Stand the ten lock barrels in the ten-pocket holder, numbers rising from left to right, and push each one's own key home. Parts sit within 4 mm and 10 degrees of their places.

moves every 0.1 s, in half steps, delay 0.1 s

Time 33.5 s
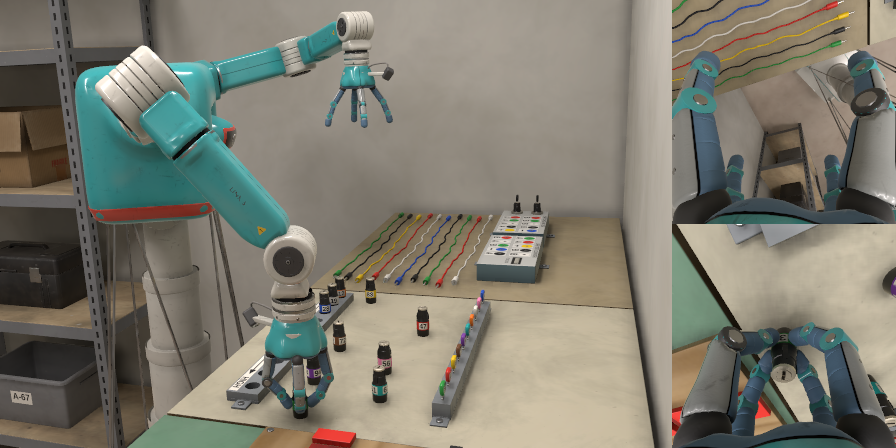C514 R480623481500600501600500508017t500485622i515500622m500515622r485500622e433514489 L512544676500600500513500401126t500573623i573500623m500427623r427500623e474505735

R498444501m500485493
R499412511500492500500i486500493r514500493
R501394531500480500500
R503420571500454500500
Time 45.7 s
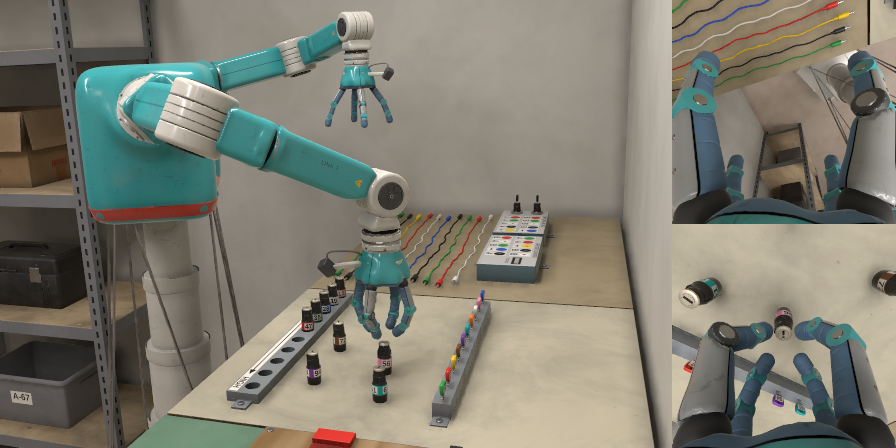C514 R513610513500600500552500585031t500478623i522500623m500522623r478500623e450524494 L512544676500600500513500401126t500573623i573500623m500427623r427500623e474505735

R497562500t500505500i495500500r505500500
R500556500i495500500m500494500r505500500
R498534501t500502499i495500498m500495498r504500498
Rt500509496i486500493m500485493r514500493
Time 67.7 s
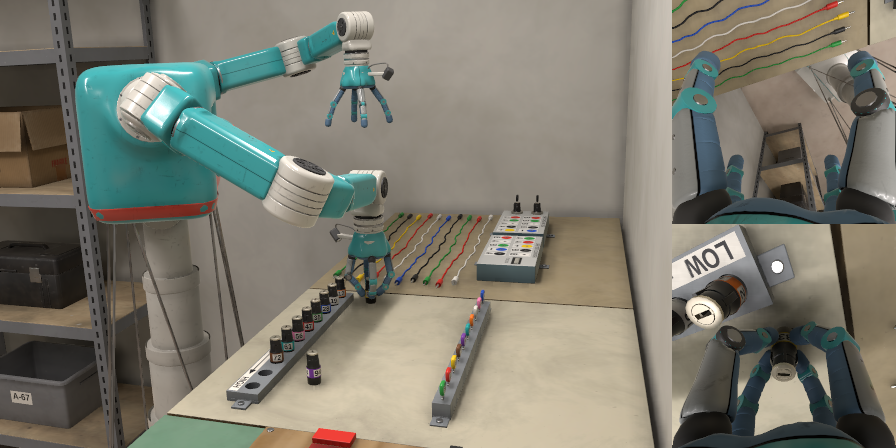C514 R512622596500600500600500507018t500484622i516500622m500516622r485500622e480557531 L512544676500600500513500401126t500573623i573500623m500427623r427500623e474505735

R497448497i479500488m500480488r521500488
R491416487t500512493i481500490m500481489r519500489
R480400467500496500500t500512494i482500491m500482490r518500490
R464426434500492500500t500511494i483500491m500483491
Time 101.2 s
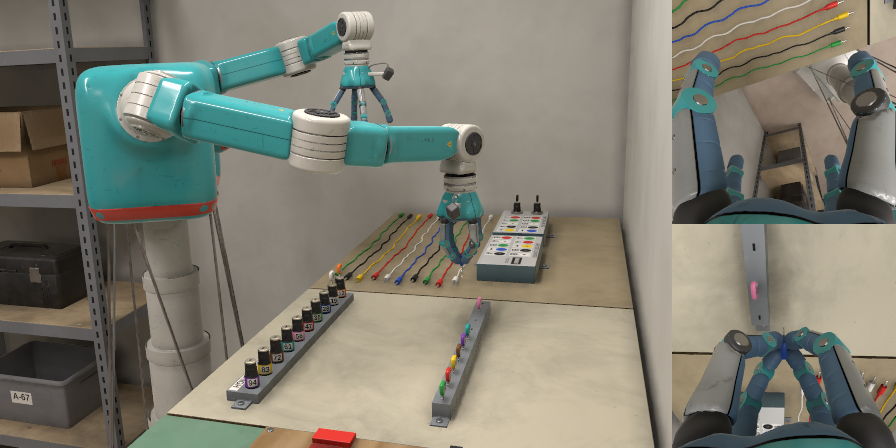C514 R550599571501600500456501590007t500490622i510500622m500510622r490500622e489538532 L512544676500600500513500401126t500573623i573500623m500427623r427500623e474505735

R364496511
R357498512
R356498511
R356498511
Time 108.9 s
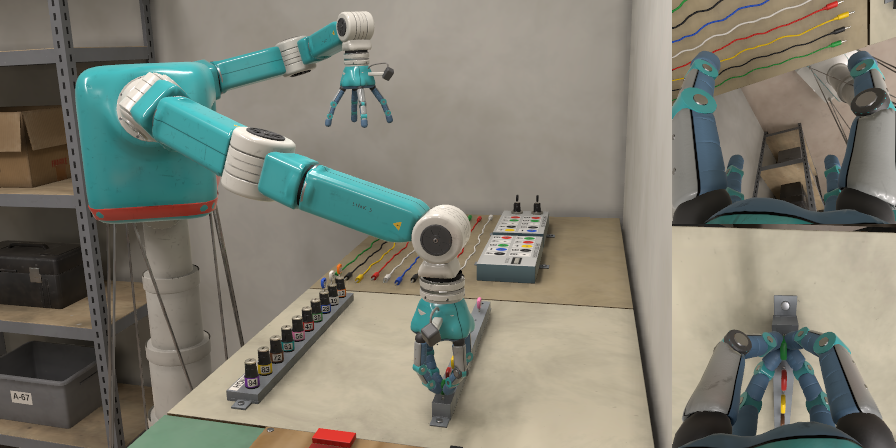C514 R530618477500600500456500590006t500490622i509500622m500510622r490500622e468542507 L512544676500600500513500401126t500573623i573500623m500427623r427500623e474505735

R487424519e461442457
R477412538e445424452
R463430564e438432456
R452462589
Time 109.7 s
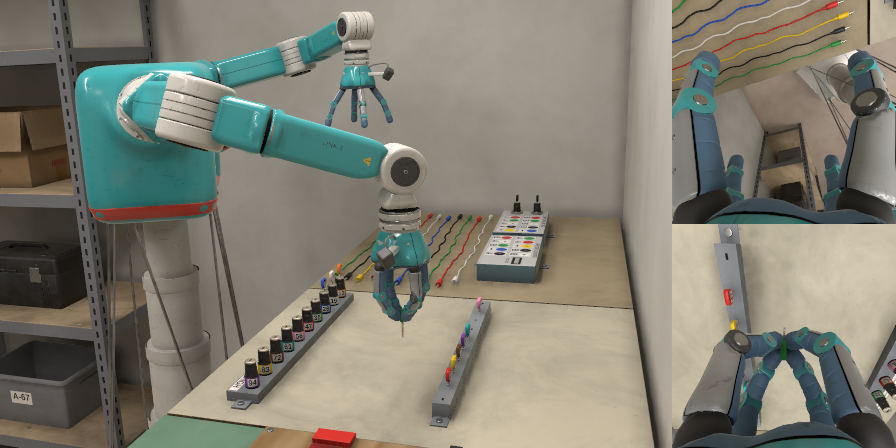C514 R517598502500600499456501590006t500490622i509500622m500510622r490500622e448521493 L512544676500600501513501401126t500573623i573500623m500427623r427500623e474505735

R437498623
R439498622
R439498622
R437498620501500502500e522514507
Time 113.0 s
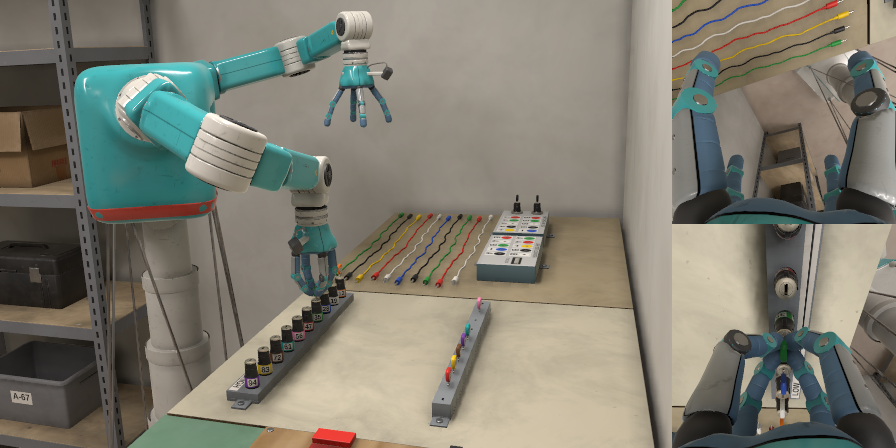C514 R485610564501600500456501590005t500490621i509500621m500509621r491500621e458537499 L511544676500600500513500401126t500573623i573500623m500427623r427500623e474505735

Ri482500490m500483490r517500490
Rt500512493i481500488m500481488r519500488
Rt500510495i484500491m500485491r516500491
R499514498t500503498i494500497m500494497r506500497
R499506498t500499500i501500500m500501500r499500500
R499504498t500498500i502500500m500502500r498500500
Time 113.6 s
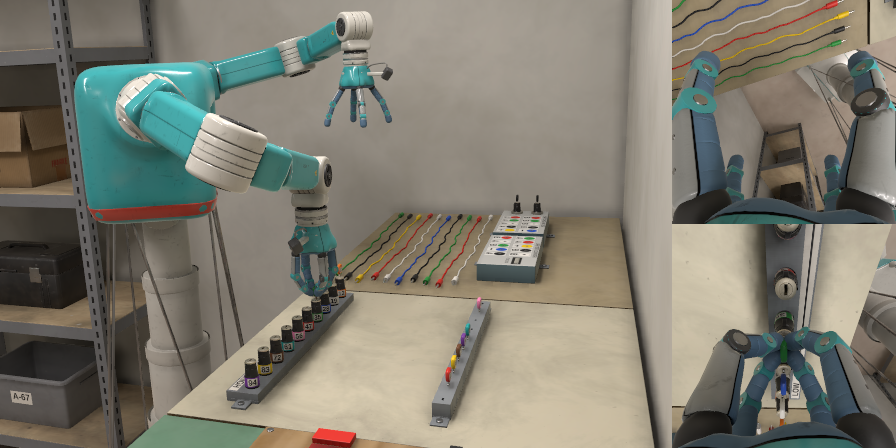C514 R485610564501600500456500590006t500490621i510500621m500510621r490500621e458537499 L512544676500600500513500401126t500573623i573500623m500427623r427500623e474505735

R499502498t500497500i503500500m500503500r497500500
R499500498t500496500i504500500m500504500r496500500
R499498498t500488502i512500502m500512502r488500502
R499492498t500488502i513500502m500514502r486500502
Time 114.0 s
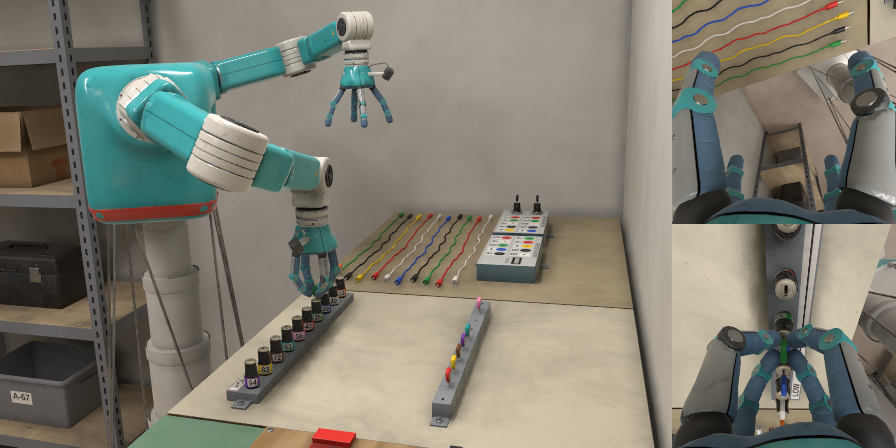C514 R485610564500600500456500590014t500486621i514500621m500513621r486500621e458537499 L512544676500600500513500401126t500573623i573500623m500427623r427500623e474505735

R499482498t500492502i509500502m500510502r491500502
R502464496m500504501
R507450486t500504501i496500501m500497501r503500501
R530458453t500506500i495500500r504500500
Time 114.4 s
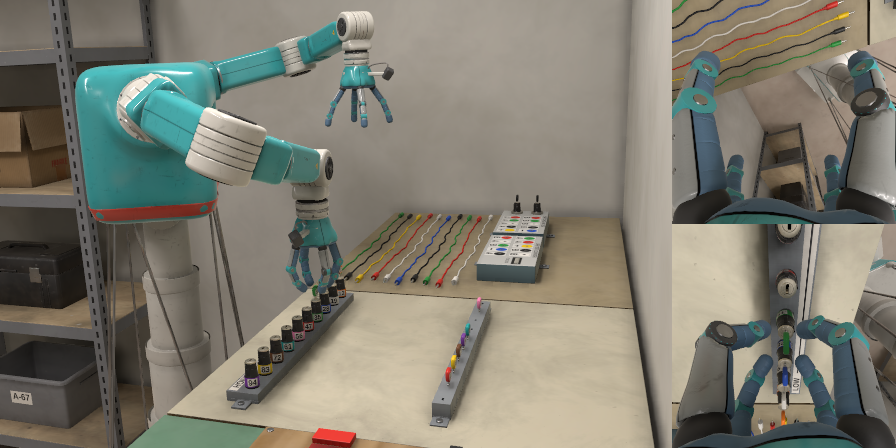C514 R486605563500600500456500590035t500476623i524500623m500524623r476500623e458534499 L512544676500600500513500401126t500573623i573500623m500427623r427500623e474505735

R553478415m500495500r505500500
R566494393t500504498i495500498m500496498r504500498
R568504386t500501500i499500500m500498500r502500500
R569508387
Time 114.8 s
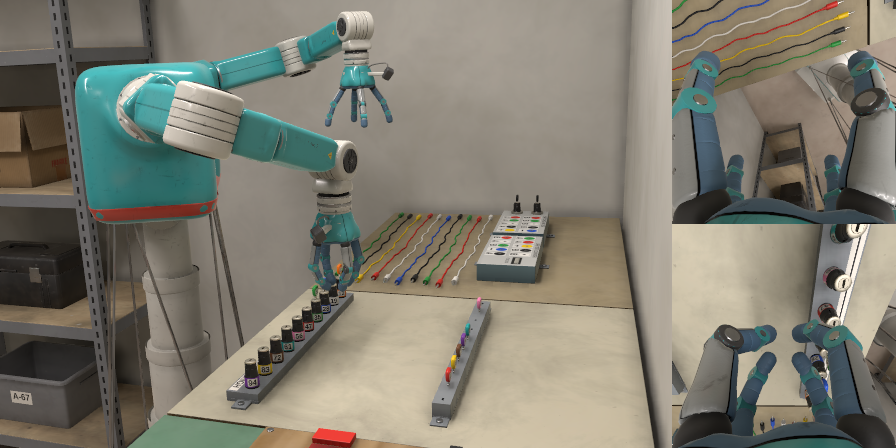C514 R497601545500600500456500590024t500482623i518500623m500519622r481500622e452524495 L512544676500600500513500401126t500573623i573500623m500427623r427500623e474505735

R569508387
R571508386t500499500
R571508386
R569508387
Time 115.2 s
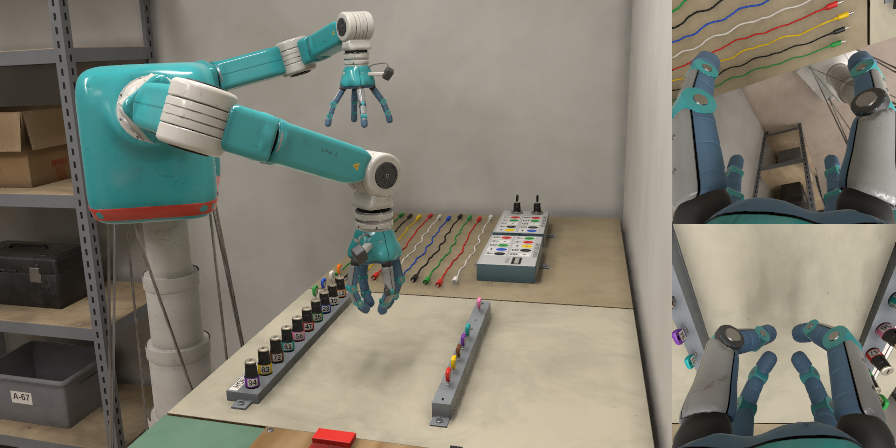C514 R513604521499600500456500590025t500481623i519500623m500519623r481500623e450523494 L512544676500600500513500401126t500573623i573500623m500427623r427500623e474505735

R569508387499500498500
R567508391e542530524
R564508397
R550512420
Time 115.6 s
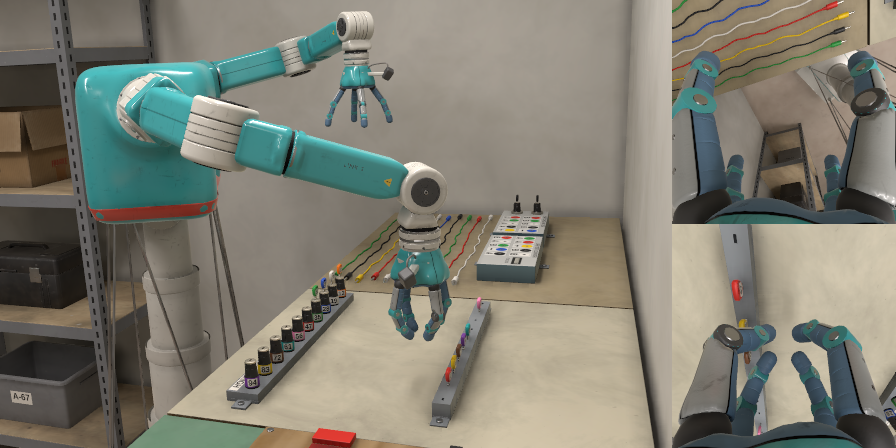C514 R527606498499600501456499590025t500481623i519500623m500519623r481500623e456529497 L512544676500600500513500401126t500573623i573500623m500427623r427500623e474505735

R532522446
R516518470
hold
hold
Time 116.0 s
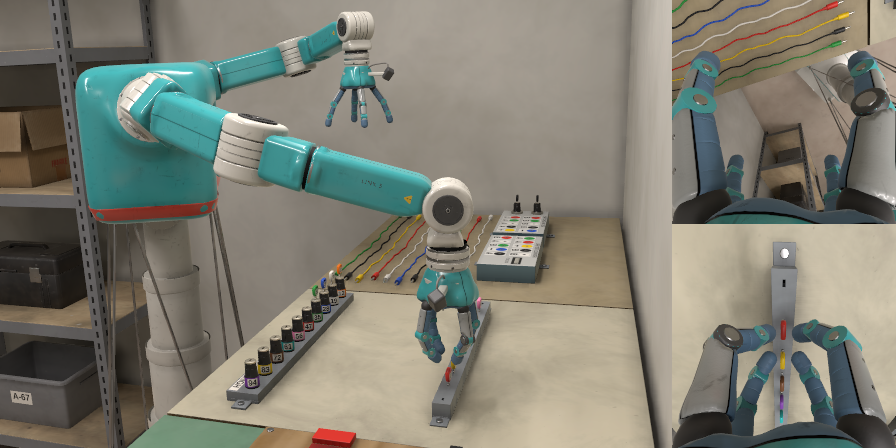C514 R534610488499600500456499590025t500481623i519500623m500519623r481500623e466536504 L512544676500600500513500401126t500573623i573500623m500427623r427500623e474505735

hold
R497512500
R497526500t500504500i496500500m500495500r504500500
R497532500t500505500i495500500r505500500
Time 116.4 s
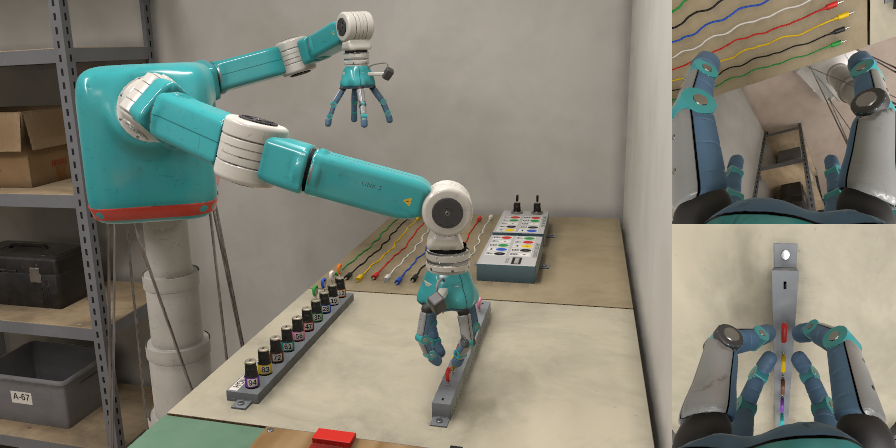C514 R533612488500600500456500590025t500481623i519500623m500519623r481500623e466537505 L512544676500600500513500401126t500573623i573500623m500427623r427500623e474505735

R499528498t500505500i495500500m500494500r505500500
R500518500t500505500i495500500m500495500r505500500
Rt500506497i490500495m500490495r510500495
Rt500502500i497500500m500498500r503500500
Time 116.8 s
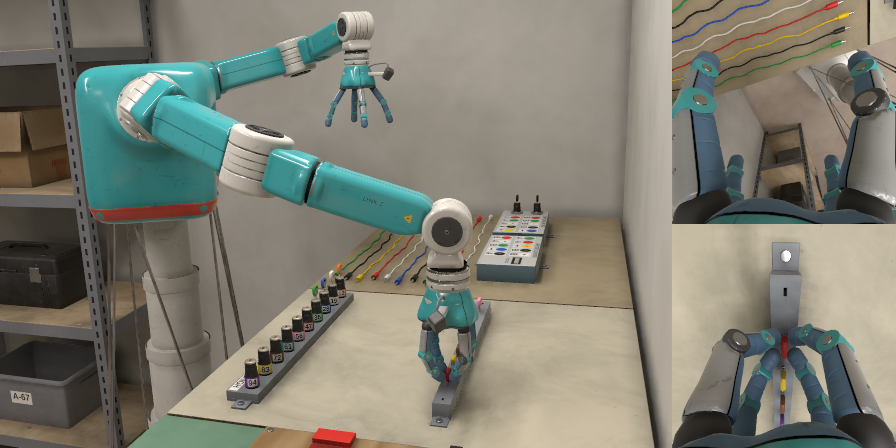C514 R534618488499600500456500590012t500488623i513500623m500513623r487500623e467541507 L512544676500600500513500401126t500573623i573500623m500427623r427500623e474505735

R497496500t500503498i495500497m500494497r505500497
R497492500t500507497i489500495m500489495r510500495
R497472500t500510494i485500491m500484491r515500491
R495448504t500509495i487500493m500487492r513500493
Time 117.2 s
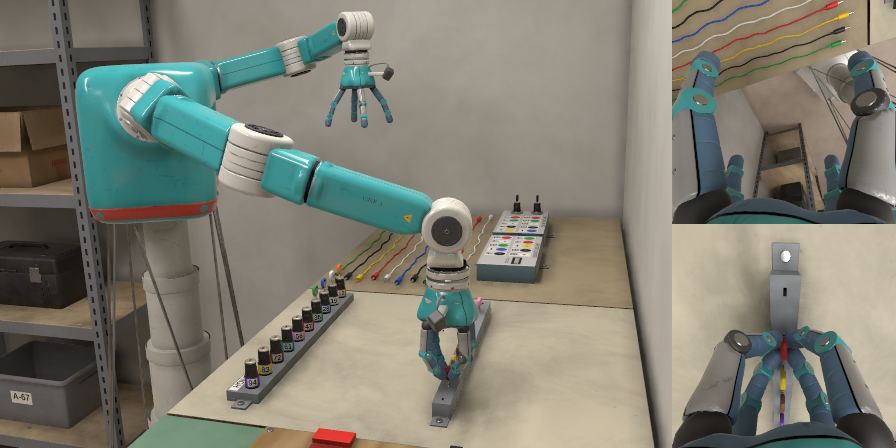C514 R533617488499600500456500590007t500490622i510500622m500510622r489500622e467541506 L512544676500600500513500401126t500573623i573500623m500427623r427500623e474505735

R484420519t500508496i489500494m500488493r511500494
R466408540t500507496m500489494
R444432567i490500494e434430454
R426466588i490500495r510500495e436440463
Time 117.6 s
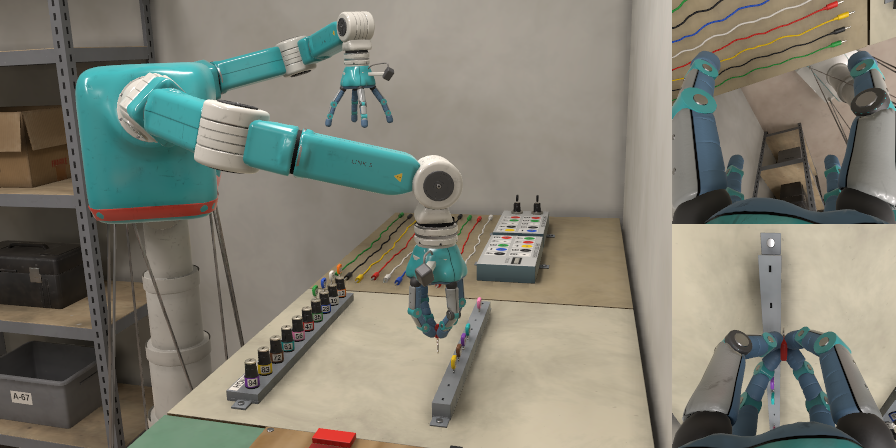C514 R529601493500600499456501590006t500490622i510500622m500510622r490500622e460531499 L512544676500600501513501401126t500573623i573500623m500427623r427500623e474505735

R417488603t500506497e442450473
R416496607
R413500610
R413500607i491500495m500490495
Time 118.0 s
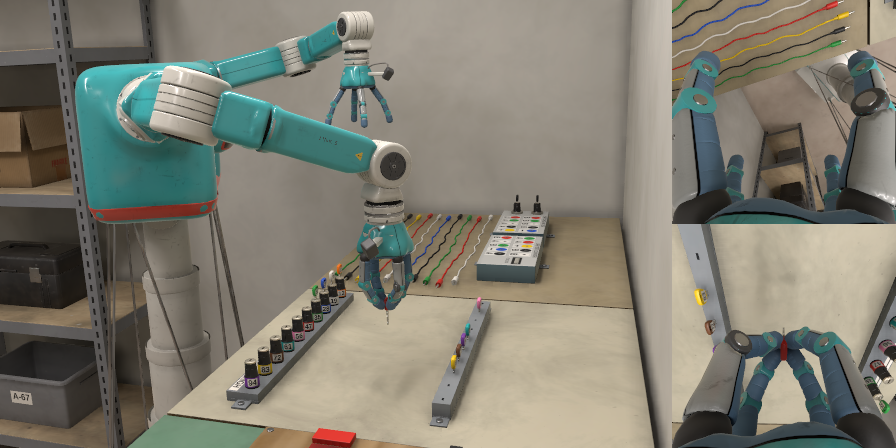C514 R512599515500600499456501590007t500490622i510500622m500510622r490500622e448519493 L512544676500600500513501401126t500573623i573500623m500427623r427500623e474505735

R416498607r509500495
R414498606m500491495
R416498604501500502500
R419498602t500506497
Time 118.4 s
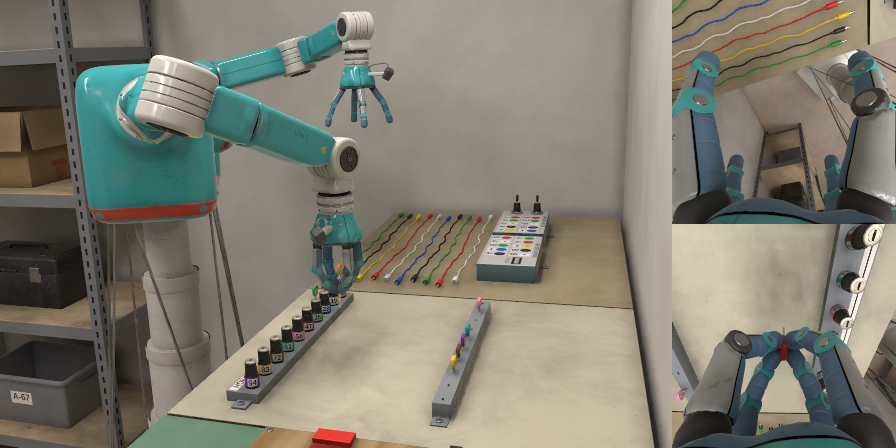C514 R494598537501600499456501590007t500490622i510500622m500510622r490500622e444516492 L512544676500600501513501401126t500573623i573500623m500427623r427500623e474505735

R434500583
R455504558
R475504529i492499496r508499496
hold
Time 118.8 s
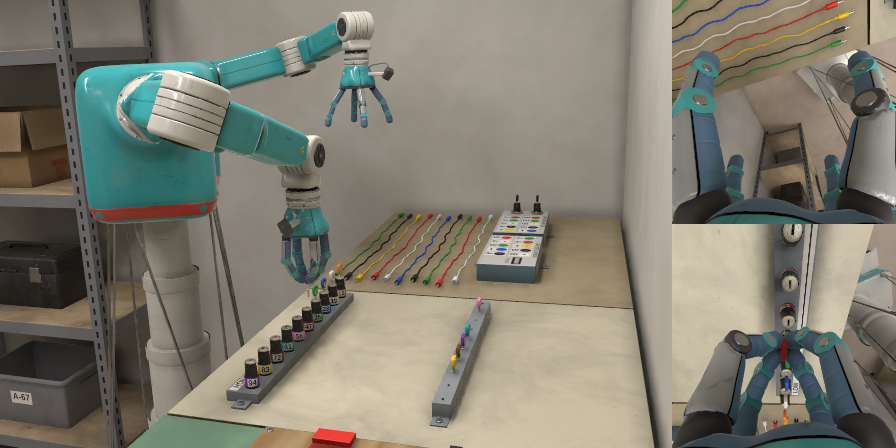C514 R482599553500600499456501590007t500490622i510500622m500510622r490500622e447521493 L512544676500600500513500401126t500573623i573500623m500427623r427500623e474505735

R497498500501500502500
hold
hold
hold
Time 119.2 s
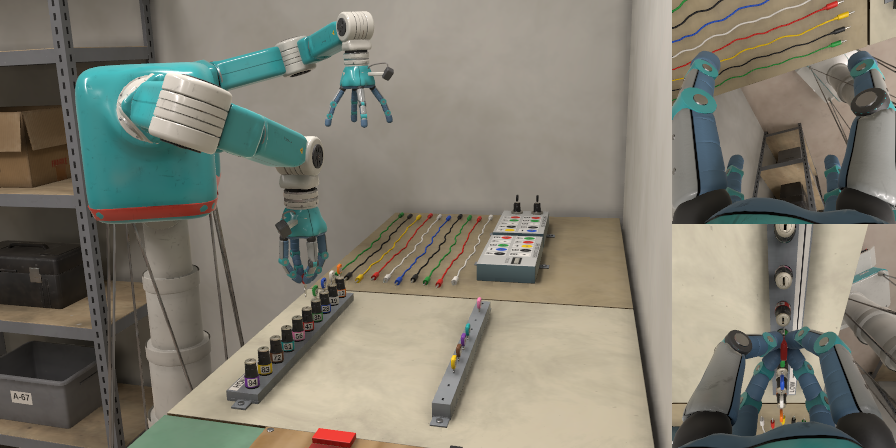C514 R481599553500600500456500590007t500490622i510500622m500510622r490500622e448522493 L512544676500600500513500401126t500573623i573500623m500427623r427500623e474505735

Ri492499496r508499496
R500504500i492499496r508499496
R500518500i492499496r508499496
R498524501i492499496r508499496
R498522501
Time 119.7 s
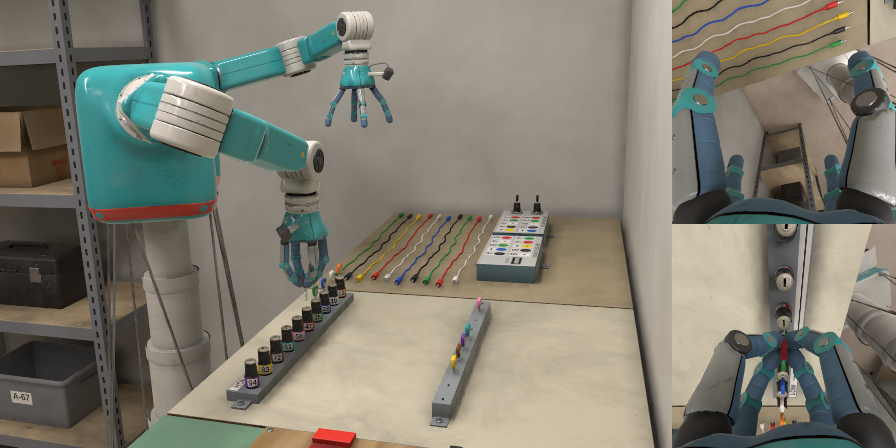C514 R481602553500600500456500590007t500490622i510500622m500510622r490500622e448523493 L512544676500600500513500401126t500573623i573500623m500427623r427500623e474505735

R500514500
R500510500
R497508500
R497504500
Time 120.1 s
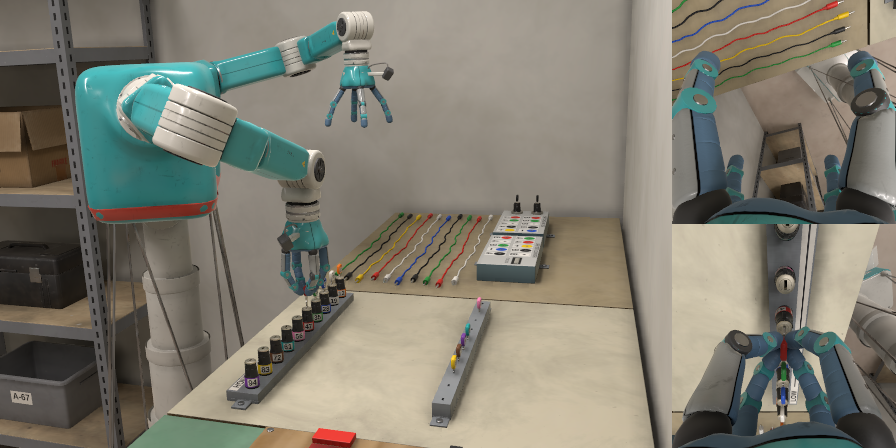C514 R482605553500600500456500590007t500490622i510500622m500510622r490500622e449526493 L512544676500600500513500401126t500573623i573500623m500427623r427500623e474505735

hold
Ri492499496r508499496
Ri492499496m499492496r508499496
R499502498i492499496m499492496r508499496
R499510498i492499496m499491496r508499496
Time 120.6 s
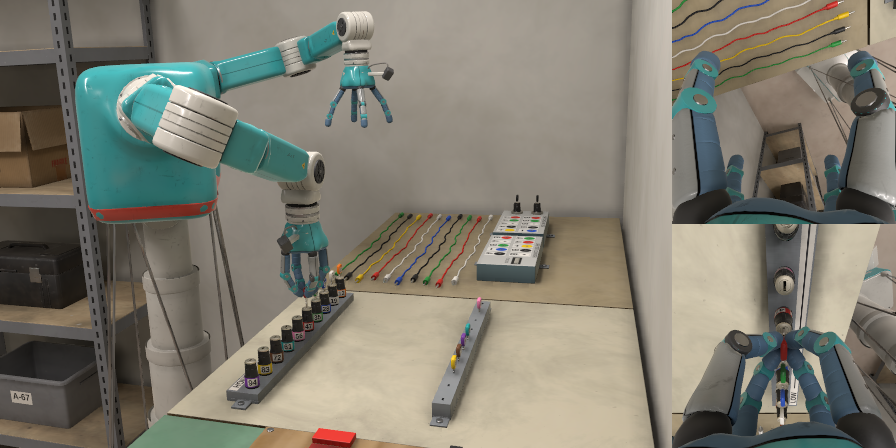C514 R481606553500600500456500590007t500490622i510500622m500510622r490500622e449526494 L512544676500600500513500401126t500573623i573500623m500427623r427500623e474505735

R498518501i492499496r508499496
R498522501i492499496m499491495r508499496
R499524498i492499496m499492495r508499496
R499524498t500505497i493499496m499492495r508499496
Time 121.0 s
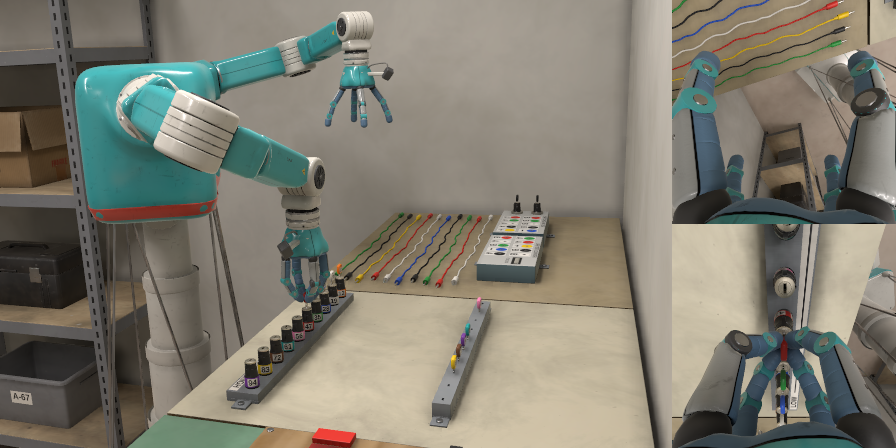C514 R481609554500600500456500590007t500490622i510500622m500510622r490500622e449529494 L512544676500600500513500401126t500573623i573500623m500427623r427500623e474505735

R499526498t500506497i492499496m499491496r508499496
Rt500507496i488500493m500488494r511500494
Rt500509495i485500492m500484492r514500492
Rt500510495i484500491m500484491r515500492
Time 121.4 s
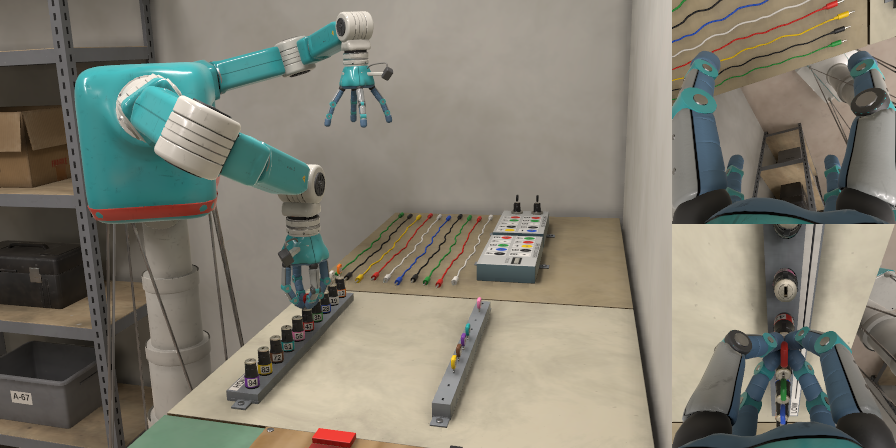C514 R482612554500600500456500590006t500491621i510500621m500510621r491500621e449530494 L512544676500600500513500401126t500573623i573500623m500427623r427500623e474505735

Rm500483490r516500491
R499508498t500506497i491500495m500490495r509500495
R499506498t500501500i499500500m500499500r501500500
R499502498t500498500i501500500m500501500r499500500
Rt500497500i502500500m500502500r497500500
R499500498t500496500i503500500m500503500r496500500
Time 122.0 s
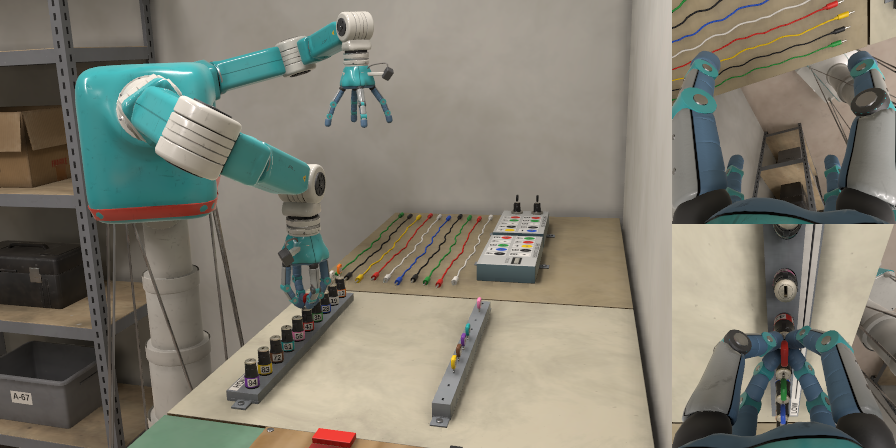C514 R482612554500600500456500590009t500489622i511500621m500511622r489500621e450530494 L512544676500600500513500401126t500573623i573500623m500427623r427500623e474505735

Rt500492500i508500500m500508500r492500500
R497494500t500487501i514500501m500512501r489500501
R498488501t500490501i511500502r490500502
R500474500t500495501m500507501
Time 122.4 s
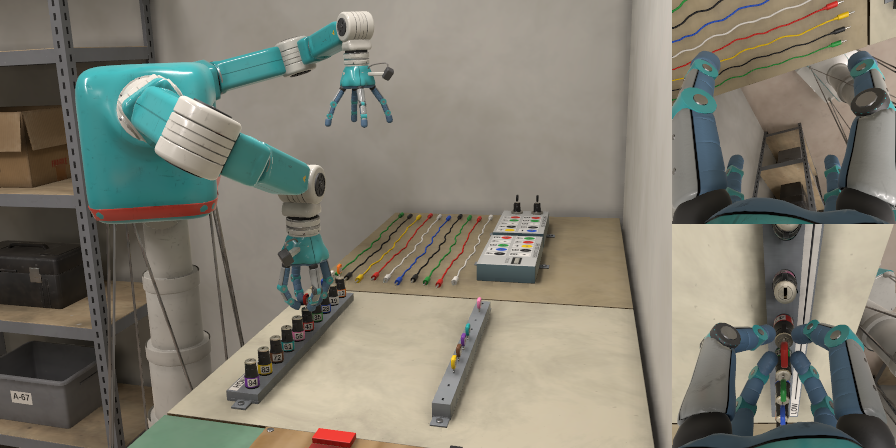C514 R481611553499600500456500590028t500478622i521500622m500519622r481500622e449530494 L512544676500600500513500401126t500573623i573500623m500427623r427500623e474505735

R503454500i502500501r496500501
R525448502t500504500i496500500m500496500r504500500
R572460507i495500500
R613480508t500504500i495500500r504500500
